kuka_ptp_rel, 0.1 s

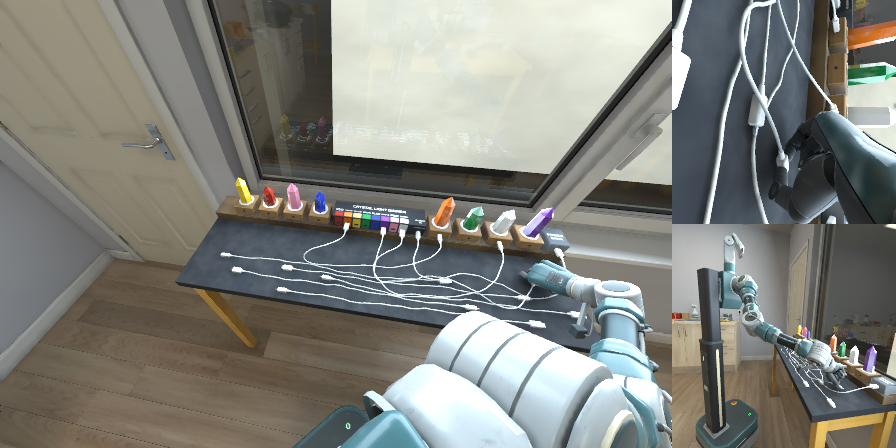R joints -36 38 70 48 97 -57 -129, 67 -774 5, 13 -58 -81, 97 25 -2, 1, tips 19 34 107, 18 57 108, 7 45 64, -10 43 56, -22 41 51. Torso joints 774. Base. Head -35 48. Camera 113 -51 694, 55 -38 -74, -57 -82 0

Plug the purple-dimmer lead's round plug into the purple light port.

GRIP(1.3)
SET_thumb({thumb_x 0.0, thumb_y -2.0, thumb_z 1.0})
SET_index({index_x -0.1, index_y 3.0, index_z 1.0})
